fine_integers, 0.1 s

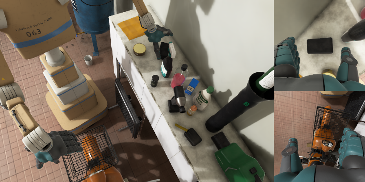R 662 -242 223, 0 0 -100, 0 100 0, 156, tips 0 -96 181, 43 93 184, 14 93 184, -14 93 184, -43 93 184. L 363 665 106, 25 42 -87, 59 -78 -20, 156, tips 0 97 180, 43 -93 183, 14 -93 183, -14 -93 183, -43 -93 183. Camera 988 -86 1243, -34 30 -89, 58 81 6
66190,-24165,22261,10,-31389,41,15640,0,-9582,18063,4273,9285,18368,1425,9285,18368,-1424,9285,18368,-4273,9285,18368,36311,66478,10574,-26310,-8115,-5388,15640,0,9656,18026,4273,-9337,18344,1425,-9337,18344,-1424,-9337,18344,-4273,-9337,18344

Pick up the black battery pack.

66181,-24120,22274,11,-31404,29,15640,0,-9581,18064,4273,9284,18368,1424,9284,18368,-1424,9284,18368,-4273,9284,18368,36349,65841,9546,-26147,-8471,-6042,15640,0,9659,18024,4273,-9338,18343,1424,-9338,18343,-1424,-9338,18343,-4273,-9338,18343
